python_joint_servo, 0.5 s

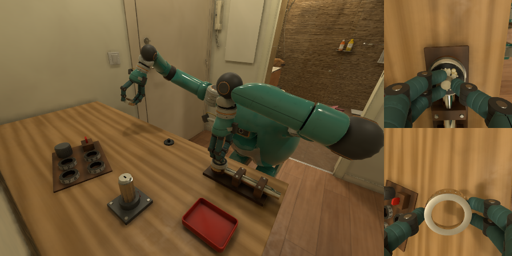R joints 122 104 -54 109 91 -98 -157, 525 -411 153, 45 -16 -88, -88 -23 -41, 52, tips 0 -36 145, 12 33 146, -12 33 146. L joints 136 64 -69 109 -68 101 -96, 455 106 78, 1 1 -100, -100 -8 -1, 4, tips 0 12 146, 12 -10 147, -12 -10 147. Torso joints 281. Base. Camera 851 390 430, -60 -65 -46, -74 67 2
right.servo_j([2.130, 1.816, -0.950, 1.894, 1.584, -1.711, -2.748])
right.gripper.move(0.052)
right.move_thumb(0.000, -0.036, 0.145)
right.move_index(0.012, 0.033, 0.146)
right.move_middle(-0.012, 0.033, 0.146)
left.servo_j([2.365, 1.112, -1.198, 1.909, -1.183, 1.767, -1.680])
left.gripper.move(0.004)
left.move_thumb(0.000, 0.012, 0.146)
left.move_index(0.012, -0.010, 0.147)
left.move_middle(-0.012, -0.010, 0.147)
torso.move(0.281)
base.move(0.000, 0.000, 0.000)

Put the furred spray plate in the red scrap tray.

right.servo_j([2.129, 1.816, -0.951, 1.894, 1.583, -1.710, -2.747])
right.gripper.move(0.037)
right.move_thumb(0.000, -0.017, 0.141)
right.move_index(0.012, 0.017, 0.143)
right.move_middle(-0.012, 0.017, 0.143)
left.servo_j([2.463, 1.109, -1.221, 1.837, -1.116, 1.810, -1.711])
left.gripper.move(0.000)
left.move_thumb(0.000, 0.005, 0.143)
left.move_index(0.012, -0.005, 0.145)
left.move_middle(-0.012, -0.005, 0.145)
